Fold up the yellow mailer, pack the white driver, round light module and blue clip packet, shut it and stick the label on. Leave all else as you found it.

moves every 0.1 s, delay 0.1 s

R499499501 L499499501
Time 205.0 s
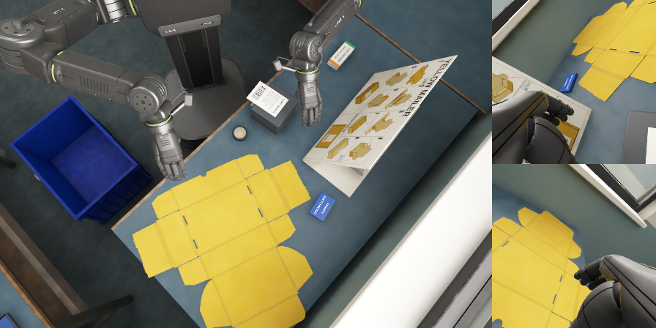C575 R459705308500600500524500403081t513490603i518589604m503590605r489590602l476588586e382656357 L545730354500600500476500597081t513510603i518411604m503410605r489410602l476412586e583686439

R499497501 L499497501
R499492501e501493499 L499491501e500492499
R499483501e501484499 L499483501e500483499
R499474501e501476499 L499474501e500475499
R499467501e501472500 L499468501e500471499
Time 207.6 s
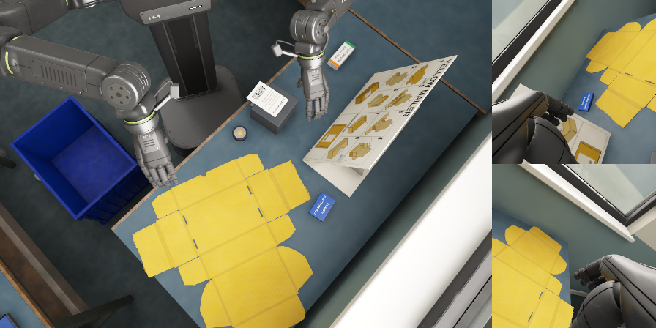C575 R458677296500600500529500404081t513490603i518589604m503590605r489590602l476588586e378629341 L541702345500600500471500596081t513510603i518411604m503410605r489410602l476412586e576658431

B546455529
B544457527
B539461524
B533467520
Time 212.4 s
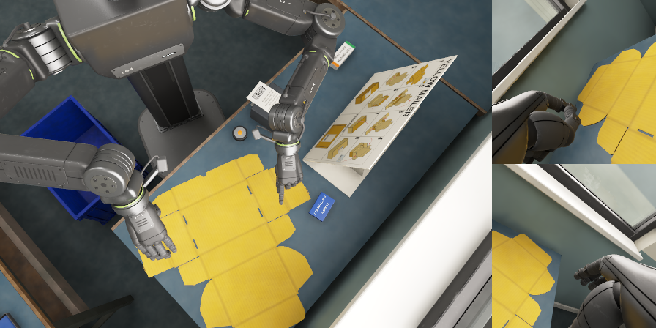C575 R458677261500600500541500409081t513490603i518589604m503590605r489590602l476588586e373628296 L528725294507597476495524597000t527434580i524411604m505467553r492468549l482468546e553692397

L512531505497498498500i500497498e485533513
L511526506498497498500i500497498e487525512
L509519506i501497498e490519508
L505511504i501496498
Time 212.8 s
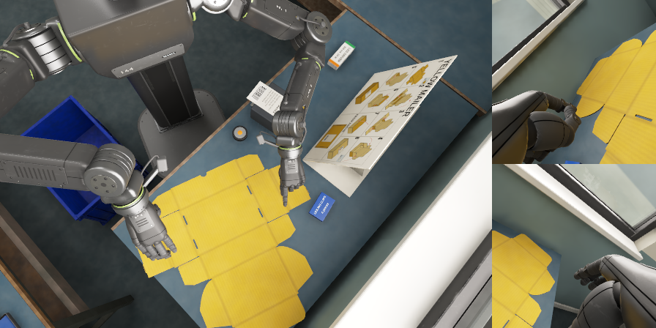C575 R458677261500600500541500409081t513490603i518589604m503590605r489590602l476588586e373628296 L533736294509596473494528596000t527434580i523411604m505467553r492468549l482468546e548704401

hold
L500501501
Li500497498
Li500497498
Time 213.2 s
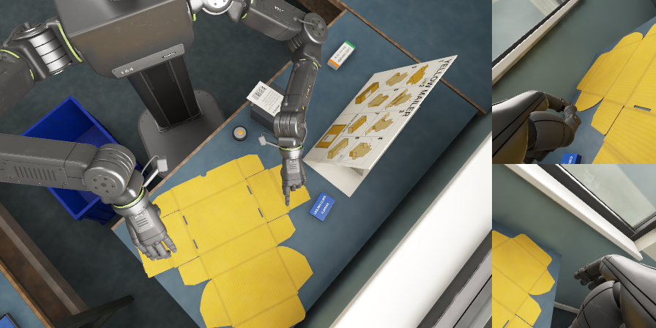C575 R458677261500600500541500409081t513490603i518589604m503590605r489590602l476588586e373628296 L534739295510596472493529596000t527434580i524411604m505467553r492468549l482468546e547707403

Li500497498
Li501497498
Li501497498
L499499501i501497498
L498498501i500497498
Li500496498
hold
L499499501
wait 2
Rt502501500i500501500
Rt523515502i501505498m500505499r500502500
Rt545540494i502519490m500516497r499509496l499503498
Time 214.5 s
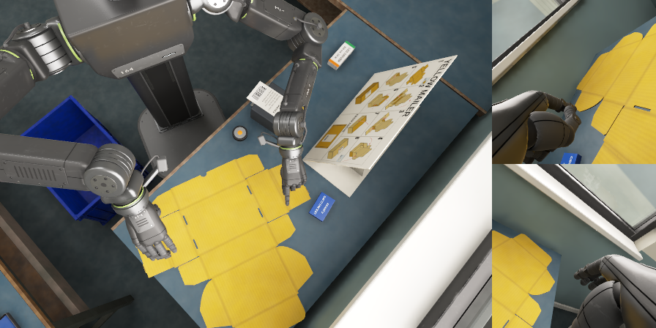C575 R458677261500600500541500409081t513490603i518589604m503590605r489590602l476588586e373628296 L534739295510596472493529596000t527434580i524411604m505467553r492468549l482468546e547707403

Rt548564477i504527482m500526491r498520490l496506496
Rt522576462i504524482m500531483r497523487l492512490
Rt493563464m500523484r497522484l491513488
Rt482538476i501505495m500512490l494508492
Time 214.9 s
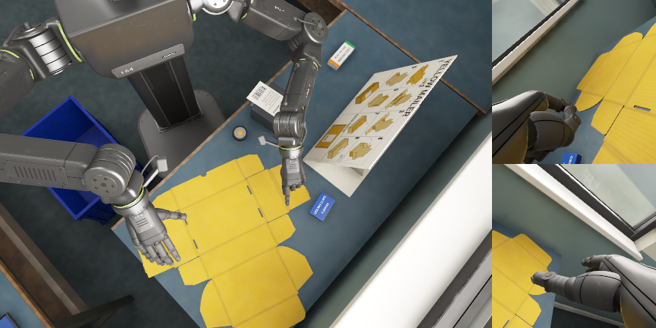C575 R458677261500600500541500409054t566548586i521614589m503615597r488608594l473593582e373628296 L534739295510596472493529596000t527434580i524411604m505467553r492468549l482468546e547707403

Rt489515490r499505494l497505494
Rt495501501i501497503m500486511r499497502l499501498
Rt494493510i502489510m501444518r501464518l501487510
Rt487487514i502481514m501412492r505424505l508451513
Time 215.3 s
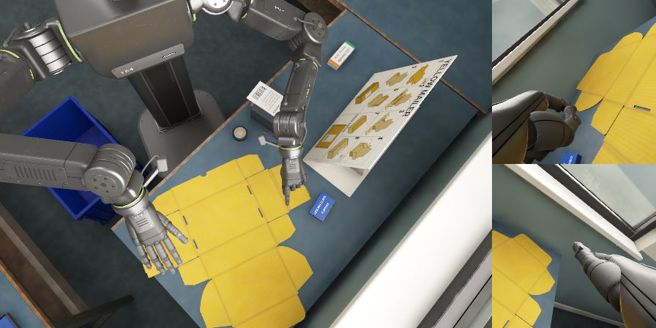C575 R458677261500600500541500409024t551585563i522618585m503625590r486619584l467602573e373628296 L534739295510596472493529596000t527434580i524411604m505467553r492468549l482468546e547707403

Rt481485512i501479513m501424456r506418467l514431489
Rt483489507m500460453r504447451l512445465
Rt490491504i500492504l509476462
Rt495497501i500496502
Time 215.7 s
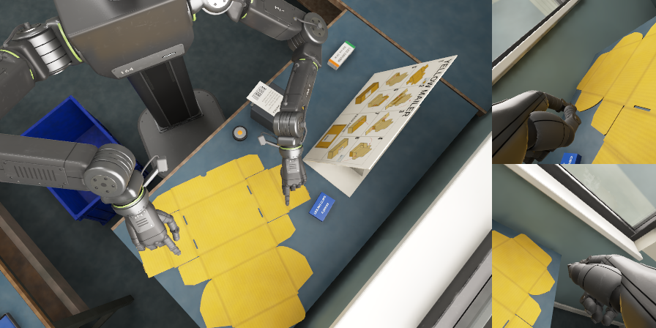C575 R458677261500600500541500409000t532570578i524596600m504533564r491531565l478533569e373628296 L534739295510596472493529596000t527434580i524411604m505467553r492468549l482468546e547707403

Rt499497500m500500495r500501495l501500495
R500500502t500499500m500501496r500501497l500501496
R504503506504501496500
R514510516512502489500t500499500l500501498
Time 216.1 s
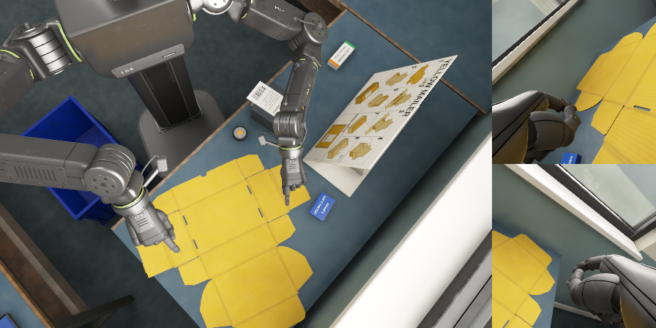C575 R458677261500600500541500409000t528566579i524592602m504533555r491532550l482531548e373628296 L534739295510596472493529596000t527434580i524411604m505467553r492468549l482468546e547707403

R526517529524505480500l500500499
R539520544538510470500
R549515556553516462500e501538483
R554503562568524456500
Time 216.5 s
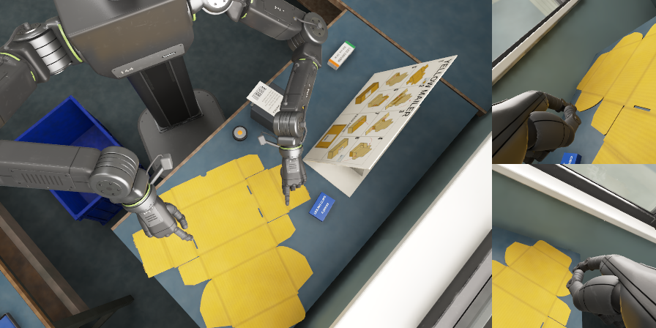C575 R466682270519596521537513408000t528565579i524592602m504534554r491532550l481532546e374634293 L534739295510596472493529596000t527434580i524411604m505467553r492468549l482468546e547707403

R553485558583532454500
R546467541599539455500
R534455512613545458500
R517455475625548462500
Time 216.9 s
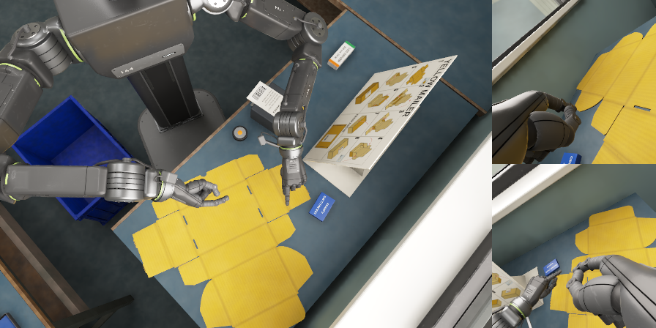C575 R487678291571529564531569434000t528565579i524592602m504534554r491532550l481532546e373650288 L534739295510596472493529596000t527434580i524411604m505467553r492468549l482468546e547706403

R496471438634549466500
R474501411639548469500
R454539398639546470500
R439576403636545470500e474573524
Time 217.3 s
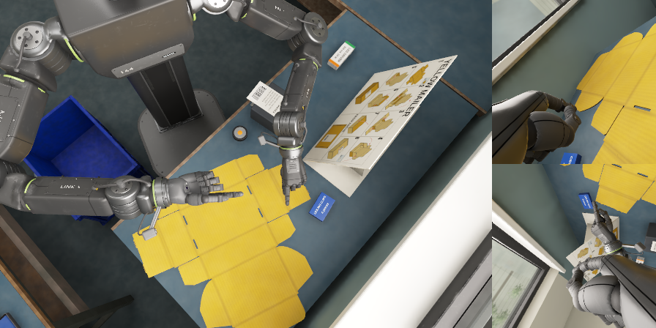C575 R490663274581444482558573537000t528565579i524592602m504534554r491532550l481532546e367673288 L534739295510596472493528596000t527434580i524411604m505467553r492468549l482468546e547706403

R429604422628545471500e472565529
R424619449618545472500e472554531
R425620476605545476500e473545532
R431611499591543480500
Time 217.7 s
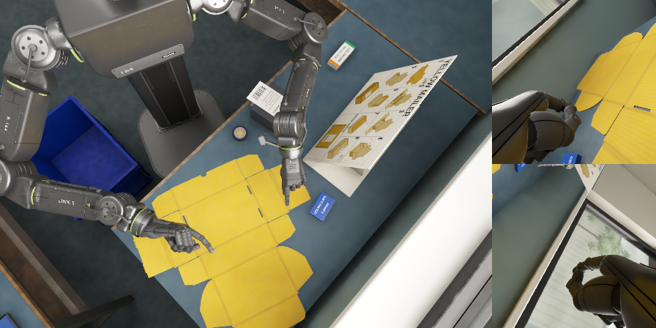C575 R467695243539523411591472532000t528565579i524592602m504534554r491532550l481532546e358695296 L534739295510596472493528596000t527434580i524411604m505467553r492468549l482468546e547706403

R440595514576539485500
R451575522560533490500
R463554522544525494500e488514517
R476532516528516497500
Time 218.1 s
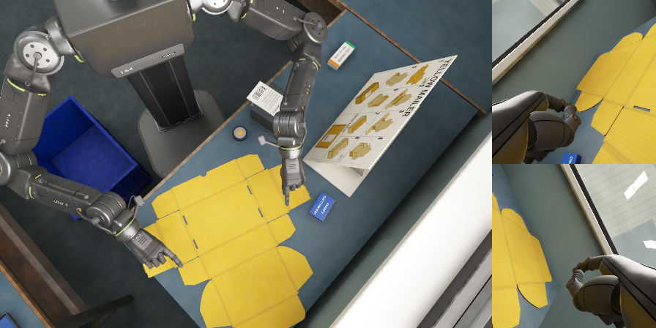C575 R446730246518587454579459453000t528565579i524592602m504534554r491532550l481532546e350705306 L534739295510596472493529596000t527434580i524411604m505467553r492468549l482468546e547706403

R488516510514509499500
hold
hold
hold
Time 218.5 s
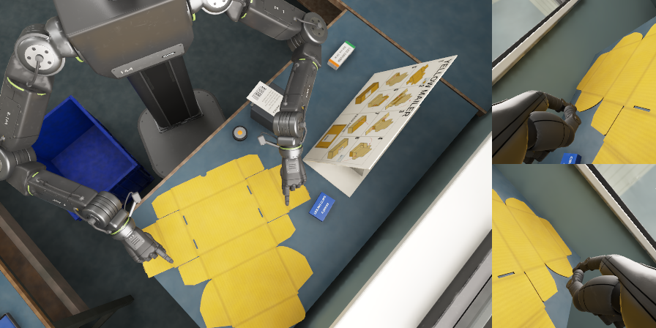C575 R440739250516595474569471434000t528565579i524592602m504534554r491532550l481532546e348707309 L534739295510596472493528596000t527434580i524411604m505467553r492468549l482468546e547706403

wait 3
R499499501
hold
hold
R496515489504500502500 L509516494504500502500
R494533477508500505500 L518533488508499504500
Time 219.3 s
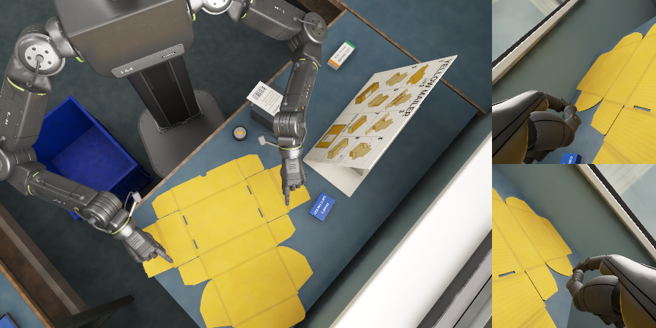C575 R439739250515595475569471434000t528565579i524592602m504534554r491532550l481532546e348707309 L534739295510596472493528596000t527434580i524411604m505467553r492468549l482468546e547706403

R494549472512500507500 L522550485512499505500
R496553476512500507500 L518553487512499505500
R497543487509500504500 L510544493509500504500
R498529496504500502500 L503529499
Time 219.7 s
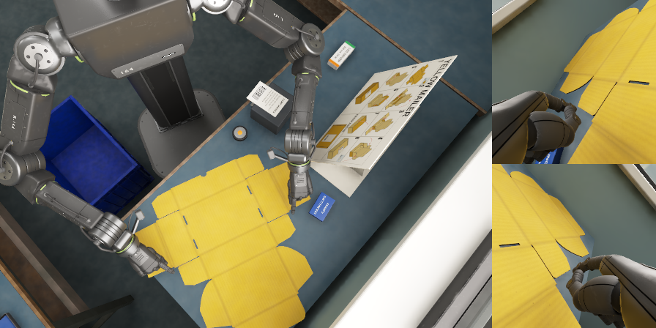C575 R438755242508599488571485431000t528565579i524592602m504534554r491532550l481532546e354708306 L540755291505599485491515598000t527434580i524411604m505467553r492468549l482468546e545709396

R498516501 L500515501
R499509502 L499509502
R499505501
L500503500
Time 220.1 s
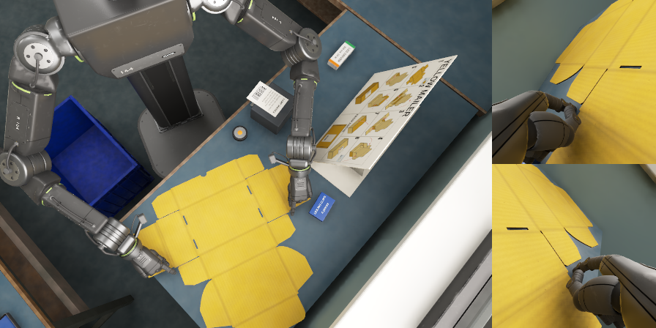C575 R437761242507599489571487431000t528565579i524592602m504534554r491532550l481532546e357710306 L541761291503599487491513599000t527434580i524411604m505467553r492468549l482468546e543711394

Li501497498
Li501497497
hold
Li501497496
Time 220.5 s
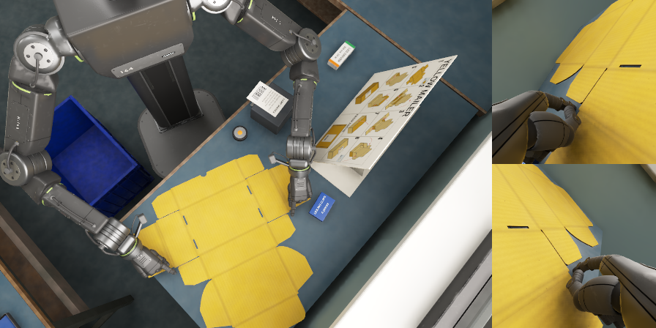C575 R437762242507599489571487431000t528565579i524592602m504534554r491532550l481532546e357710306 L541762291503599487491513599000t527434580i524409603m505467553r492468549l482468546e543711394

R495497498 L499500501
R487491494 L498499502i500498498
R478488490 L495499501i500500501
R471489487 L491499499
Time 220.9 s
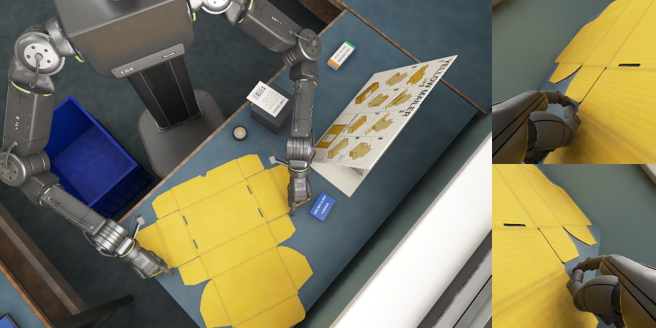C575 R435760241507599489571487431000t528565579i524592602m504534554r491532550l481532546e356709306 L540762291503599487491513599000t527434580i525407600m505467553r492468549l482468546e543711394

R473494488 L486499496
L481499493i500501501
R492499497 L478500490i500501501
L476500489i500501501
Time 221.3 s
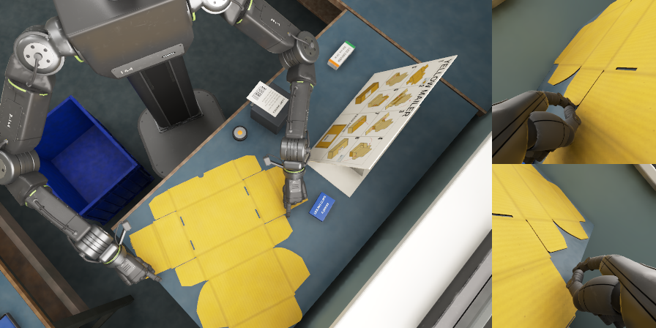C575 R427758237507599489571487431000t528565579i524592602m504534554r491532550l481532546e351706306 L536762289503599487491513599000t527434580i524407601m505467553r492468549l482468546e541713392

L478500490
R500499501 L482499492
L488499495
hold
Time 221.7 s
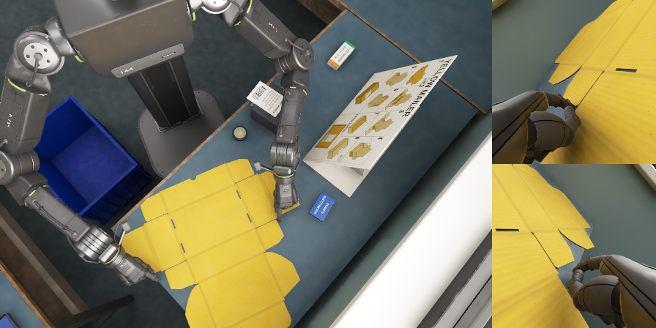C575 R427758237507599489571487431000t528565579i524592602m504534554r491532550l481532546e351706306 L529762286503599487491513599000t527434580i523408602m505467553r492468549l482468546e538715389

L500499501i502501500
L507497505
L509496506
hold
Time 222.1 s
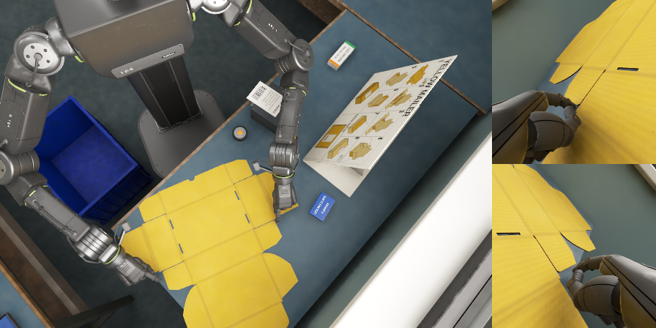C575 R427758237507599489571487431000t528565579i524592602m504534554r491532550l481532546e351706306 L529761286503599487491513599000t527434580i525408602m505467553r492468549l482468546e538715388

Li499499500
L501499501
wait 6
L501500501
hold
hold
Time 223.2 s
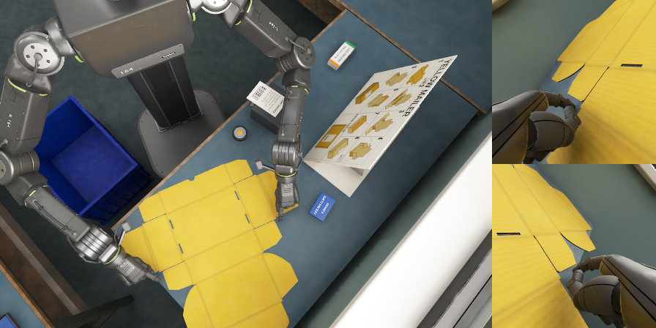C575 R427758237507599489571487431000t528565579i524592602m504534554r491532550l481532546e351706306 L531761287503599487491513599000t527434580i524408602m505467553r492468549l482468546e539715389

L500499501
hold
R499500501
R497502504500501500500
R495504507500502500500 L499499501
R496507508 L498500499500501499500
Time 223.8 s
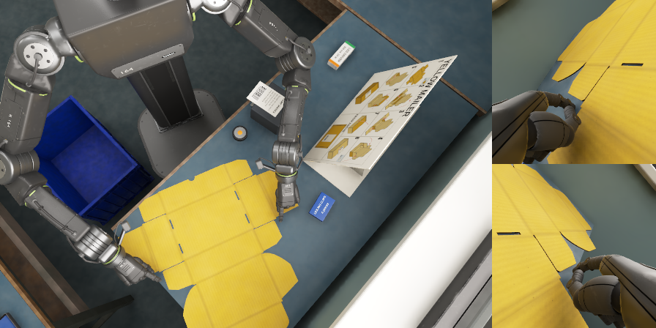C575 R427759237507599489571487431000t528565579i524592602m504534554r491532550l481532546e351706306 L531761287503599487491513599000t527434580i524408602m505467553r492468549l482468546e539714389

R499508506 L497500497500502499500
R502507504 L495500496
R506503504 L494500496
R510501505 L490500496
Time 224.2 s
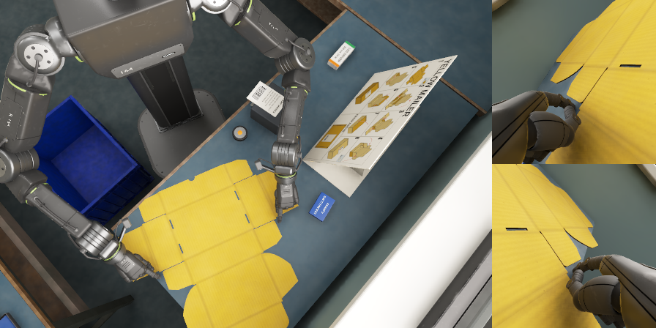C575 R426761239507599489570487430000t528565579i524592602m504534554r491532550l481532546e350707307 L530761286504599487493513599000t527434580i524408602m505467553r492468549l482468546e539715388

R512499507 L488499495
R510499506 L489499496
R506500504500500499500 L493500498499501501500
R504501503502499496500i505502499 L496501499498502504500i504498499
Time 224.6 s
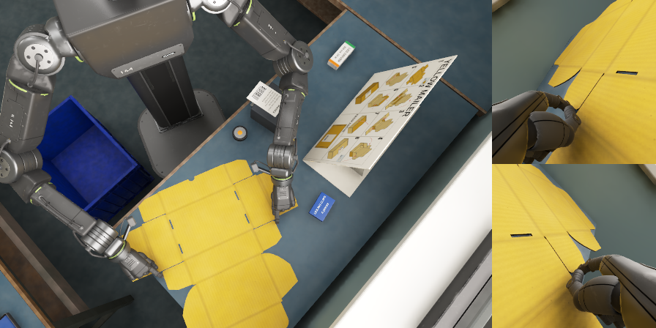C575 R429761240507599489569487429000t528565579i520590603m504534554r491532550l481532546e352708307 L527761284504599487492513599000t527434580i520410603m505467553r492468549l482468546e537716387

R502501502503498493500i507503499 L498501500497502508500
R502501502505497490500i508504499 L499501500496503510500i507497499
R501500502505497489500 L499499500495503511500i508496498
R502498502505497490500i510505498 L498498500495503510500i509495498
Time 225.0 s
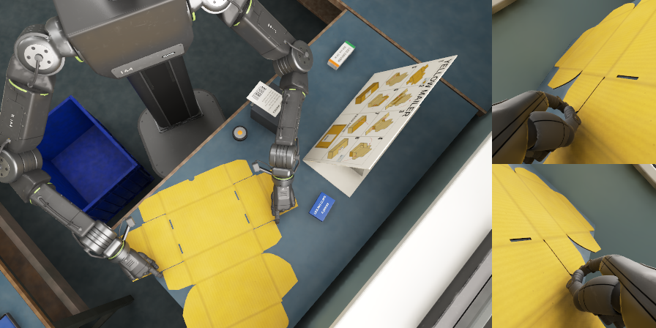C575 R429762240514599492569485429000t528565579i519589603m504534554r491532550l481532546e351708308 L527761284498599485492515599000t527434580i518411603m505467553r492468549l482468546e538716388

R503496502504498491500i510504498 L497496500495503509500i510494498
R503494502i511504498 L496495500497502506500i511493498
R504493503i512506497 L495494500i512493497
R505492504 L494493500i512493497
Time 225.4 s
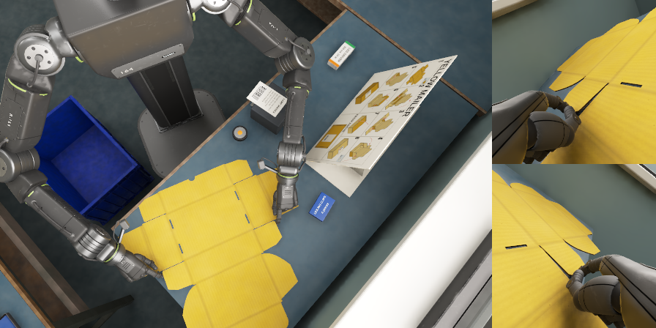C575 R430761240524597496567481428000t528565579i519588603m504534554r491532550l481532546e350707308 L527760284487597480491519598000t527434580i518410603m505467553r492468549l482468546e539715390

R506491504500498501500i513507497 L494492499500502500500i513494497
R506491504499498502500i513508496e501495496 L493492499501502498500i514494497
R507491504499498503500i514508496 L493491498502502497500i515495497
R507492505498498504500i514507496 L492492498502502496500i515496497
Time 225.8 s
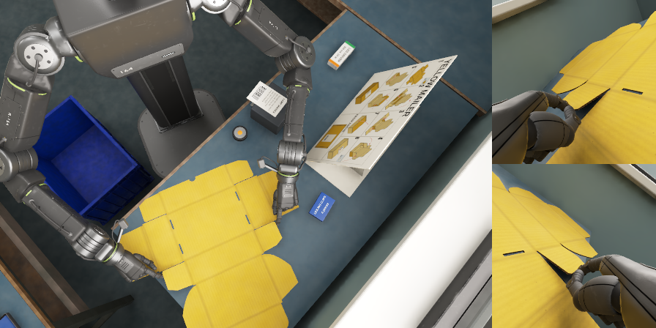C575 R430758240524597496567481428000t528565579i520590603m504534554r491532550l481532546e349706308 L527758284487597479491520598000t527434580i519407602m505467553r492468549l482468546e539714390

R508491505498498504500i513507496 L491492498502502496500i515497497
R508492505498498505500i513506496 L491493498503502496500i515498497
R508492505499498505500i514506496 L491492497504502495500i515499498
R508492504499498506500i514504497 L492493497504502495500i515501499
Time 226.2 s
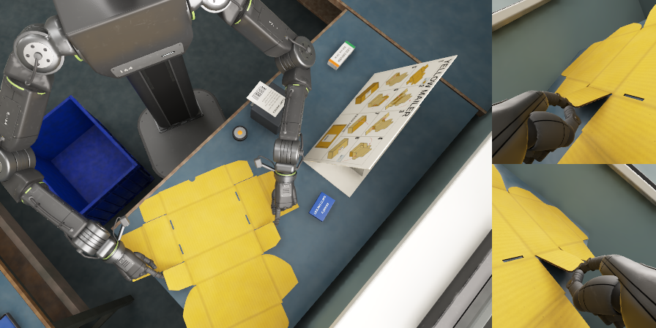C575 R430754241520598493567481428000t528565579i522594601m504534554r491532550l481532546e349705307 L526754284492598480491519598000t527434580i522404600m505467553r492468549l482468546e539714389

R508493504499498505500i514503497 L493494497504502496500i514503500
R507496503 L494498498
Ri510499499 Li510505501
Ri494496503 Li493502502
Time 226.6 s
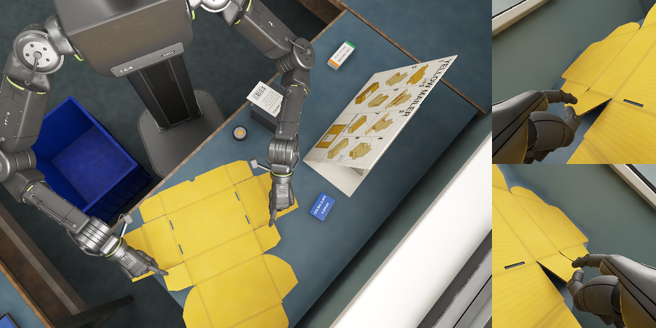C575 R432752242515598491568483429000t528565579i534598598m504534554r491532550l481532546e350705306 L524752283496598483492517598000t527434580i536405599m505467553r492468549l482468546e539714387

R499497502500499501500i489495504 L499497503501501499500i488501502
Li489501502
Ri494497501 Li494501501
hold
